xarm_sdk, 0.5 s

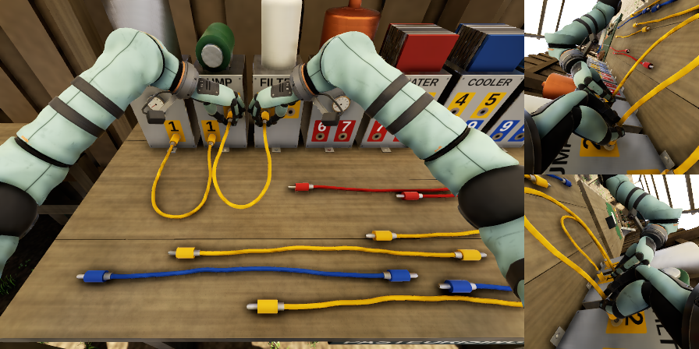R 687 -6 116, 38 16 -91, 2 98 18, 7, tips 13 31 104, 18 49 105, 3 52 105. L 689 71 119, 38 -15 -91, -3 98 -18, 7, tips 13 -27 104, 19 -45 105, 4 -49 105. Base. Head 0 27. Camera 252 1 391, 70 0 -71, 0 -100 0
right.set_servo_cartesian([687.3, -5.8, 115.5, 168.9, 21.7, 174.8])
right.set_gripper_position(72)
right.move_thumb(13.4, 30.8, 103.8)
right.move_index(17.9, 48.7, 104.9)
right.move_middle(3.0, 51.8, 105.4)
left.set_servo_cartesian([689.1, 71.5, 119.2, -169.0, 21.9, -174.0])
left.set_gripper_position(73)
left.move_thumb(13.1, -27.5, 104.4)
left.move_index(18.7, -44.6, 105.5)
left.move_middle(4.2, -49.4, 105.4)
base.move(0.0, 0.0, 0.0)
head.move(0.0, 27.1)

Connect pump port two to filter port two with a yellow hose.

right.set_servo_cartesian([693.5, -10.6, 116.6, 169.0, 21.9, 179.4])
right.set_gripper_position(0)
right.move_thumb(14.5, 46.9, 97.6)
right.move_index(17.1, 38.4, 100.9)
right.move_middle(3.4, 44.4, 102.3)
left.set_servo_cartesian([695.6, 70.0, 116.3, -168.9, 21.8, -171.8])
left.set_gripper_position(0)
left.move_thumb(14.3, -46.8, 97.3)
left.move_index(16.6, -31.6, 99.6)
left.move_middle(3.5, -42.8, 102.1)
base.move(0.0, 0.1, 0.0)
head.move(0.1, 27.2)
